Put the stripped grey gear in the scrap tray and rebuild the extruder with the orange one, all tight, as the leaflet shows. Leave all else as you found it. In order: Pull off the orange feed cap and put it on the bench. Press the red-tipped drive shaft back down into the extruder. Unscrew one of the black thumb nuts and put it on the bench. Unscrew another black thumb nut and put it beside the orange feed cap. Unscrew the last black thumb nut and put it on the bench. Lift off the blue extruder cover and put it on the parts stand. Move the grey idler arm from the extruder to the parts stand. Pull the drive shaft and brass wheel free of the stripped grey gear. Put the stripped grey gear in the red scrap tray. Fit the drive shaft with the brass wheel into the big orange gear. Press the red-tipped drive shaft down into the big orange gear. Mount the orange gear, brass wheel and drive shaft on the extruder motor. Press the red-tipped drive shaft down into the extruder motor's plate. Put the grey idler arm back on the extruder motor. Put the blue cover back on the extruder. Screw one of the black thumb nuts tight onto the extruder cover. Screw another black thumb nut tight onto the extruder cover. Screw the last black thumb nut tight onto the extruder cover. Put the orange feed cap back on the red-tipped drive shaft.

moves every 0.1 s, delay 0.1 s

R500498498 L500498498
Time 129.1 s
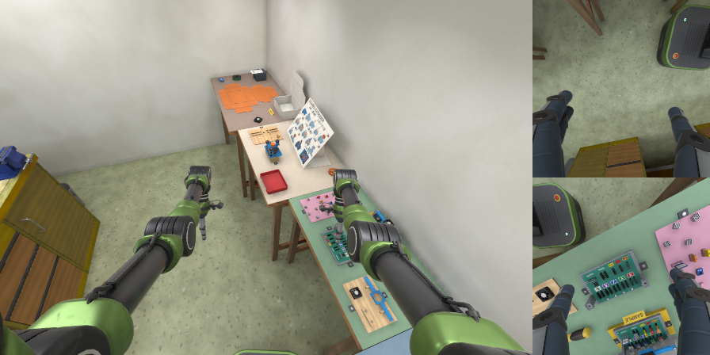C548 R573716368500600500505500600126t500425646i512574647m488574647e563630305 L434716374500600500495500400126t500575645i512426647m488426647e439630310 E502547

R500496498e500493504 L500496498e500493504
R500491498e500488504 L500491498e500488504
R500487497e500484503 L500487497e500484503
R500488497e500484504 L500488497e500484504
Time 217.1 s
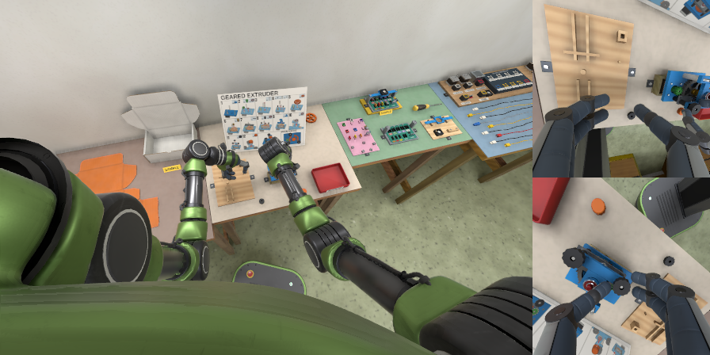C564 R513714358496600497427495432027t500477645i512522646m488522647e536645269 L469709353524597506594476523034t500526646i512476646m488475646e446657260 E513563

R502498499500571499500
R502499498500570499500
R501498498500570499500
R501498497500570500500
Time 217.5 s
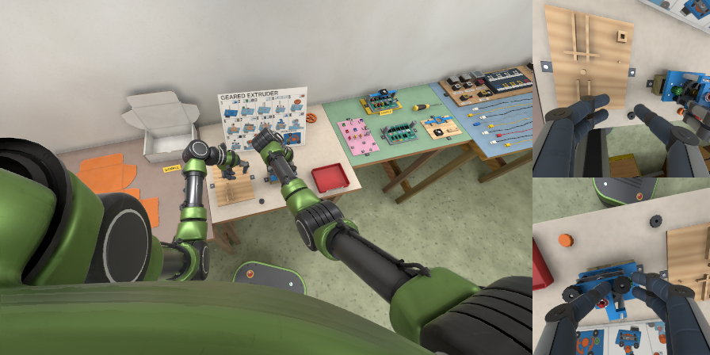C564 R513714358495600500400495496027t500477645i512522646m488522647e532639278 L469709353524597506594476523034t500526646i512476646m488475646e446657259 E513563

R501498497499571500500
R502498497499571500500
R501498498499570500500
R501498498499570500500
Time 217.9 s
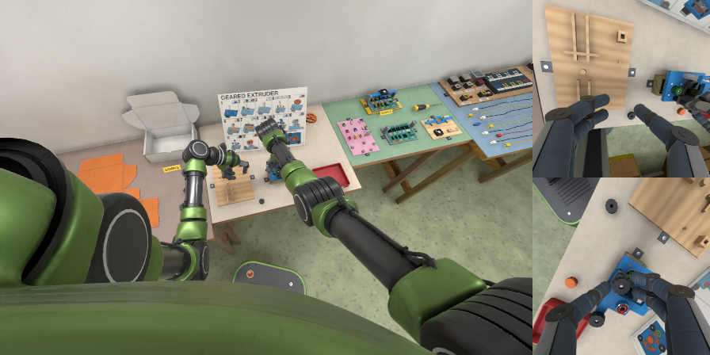C564 R512714358497600504435495576027t500477645i512522646m488522647e530626293 L469709353524597506594476523034t500526646i512476646m488475646e446657259 E513563

R501498498500570500500
R501498497500571500500
R501499497500571501500
R500499497500570501500
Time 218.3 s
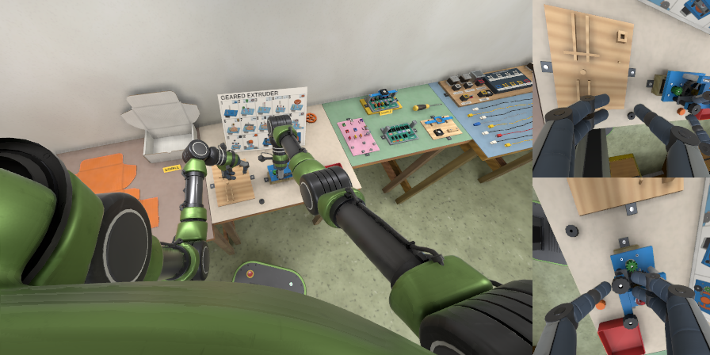C564 R512714358501600506510494599027t500477645i512522646m488522647e535626294 L469709353524597506594476523034t500526646i512476646m488475646e446657259 E513563

R500499498500570501500
R500499498499570501500
R500499499500570502500
R500499498500570502500
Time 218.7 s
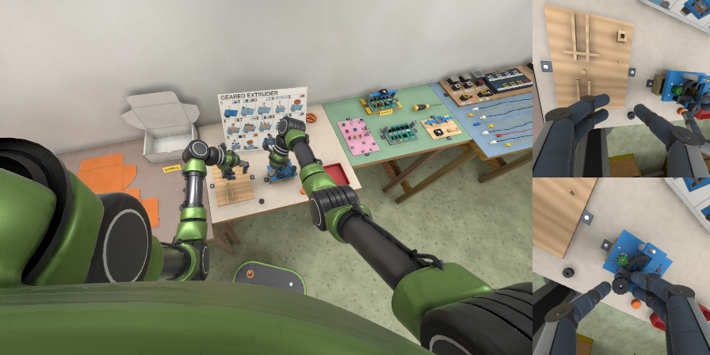C564 R512714358504600503578494562027t500477645i512522646m488522647e541636285 L469709353524597506594476523034t500526646i512476646m488475646e446657259 E513563

R500499498500571501500
R500499498500571501500
R500499499500571501500
R500500499501570501500
